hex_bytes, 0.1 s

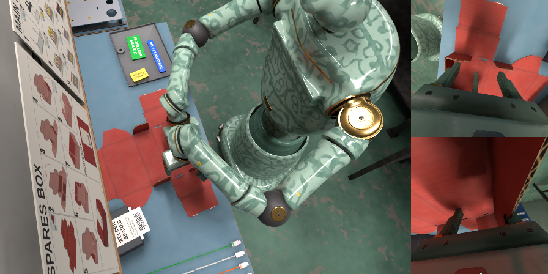R 47 974 350, 24 86 -45, 91 -4 41, 79. L 30 905 281, 1 100 -1, -91 0 -42, 84. Base. Camera 993, 10 92 39, 99 -11 0

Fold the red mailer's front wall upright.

8008008008008008004F580890A821800800800293800800800
